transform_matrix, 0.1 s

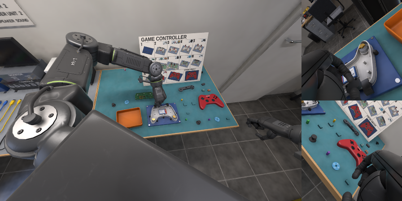R 429 -302 123, 0 0 -100, 65 76 0, 15, tips 14 20 91, 14 59 91, 5 37 63, -8 34 56, -17 33 50. L 391 144 49, 1 -1 -100, 68 73 0, 5, tips 15 -26 90, 16 -49 92, 6 -38 54, -9 -35 48, -18 -35 44. Base. Head 29 59. Camera 113 32 569, 45 25 -85, 48 -88 0
right matrix: -0.762 0.648 0.000 0.429 0.648 0.762 -0.001 -0.302 -0.001 -0.001 -1.000 0.123; gripper: 0.015; thumb: 0.014 0.020 0.091; index: 0.014 0.059 0.091; middle: 0.005 0.037 0.063; ring: -0.008 0.034 0.056; little: -0.017 0.033 0.050
left matrix: -0.734 0.679 0.013 0.391 0.679 0.734 -0.008 0.144 -0.015 0.003 -1.000 0.049; gripper: 0.005; thumb: 0.015 -0.026 0.090; index: 0.016 -0.049 0.092; middle: 0.006 -0.038 0.054; ring: -0.009 -0.035 0.048; little: -0.018 -0.035 0.044
base: 0.000 0.000 0.000
head: 0.502 1.024

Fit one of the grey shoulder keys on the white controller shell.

right matrix: -0.762 0.648 0.000 0.429 0.648 0.762 -0.001 -0.302 0.000 -0.001 -1.000 0.122; index: 0.014 0.058 0.091; little: -0.017 0.033 0.049
left matrix: -0.605 0.796 0.007 0.380 0.796 0.605 -0.001 0.145 -0.005 0.005 -1.000 0.039; gripper: 0.000; thumb: 0.015 -0.029 0.089; index: 0.016 -0.045 0.090; little: -0.018 -0.034 0.044
base: 0.000 0.000 -0.001
